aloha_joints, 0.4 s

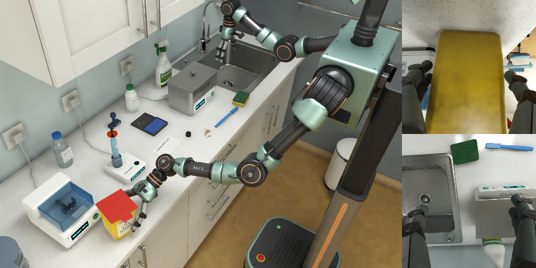R joints 57 0 59 0 -116 -90, 656 -237 252, 0 0 -100, 0 100 0, 126, tips 0 -75 146, 12 74 147, -12 74 147. L joints 18 27 58 -36 -60 -5, 534 665 61, 21 84 -50, -97 25 0, 114, tips 0 66 146, 12 -65 147, -12 -65 147. Torso joints 889. Camera -75 1165 1142, 39 -63 -67, -84 -55 4
[0.320, 0.465, 1.009, -0.622, -1.051, -0.084, 0.90, 0.000, 0.066, 0.146, 0.012, -0.065, 0.147, -0.012, -0.065, 0.147, 0.996, 0.000, 1.022, -0.001, -2.017, -1.571, 1.00, 0.000, -0.075, 0.146, 0.012, 0.074, 0.147, -0.012, 0.074, 0.147, 0.889]

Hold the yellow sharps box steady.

[0.319, 0.465, 1.010, -0.622, -1.051, -0.084, 0.78, 0.000, 0.055, 0.146, 0.012, -0.056, 0.147, -0.012, -0.056, 0.147, 0.996, 0.000, 1.022, -0.001, -2.017, -1.571, 1.00, 0.000, -0.075, 0.146, 0.012, 0.074, 0.147, -0.012, 0.074, 0.147, 0.889]
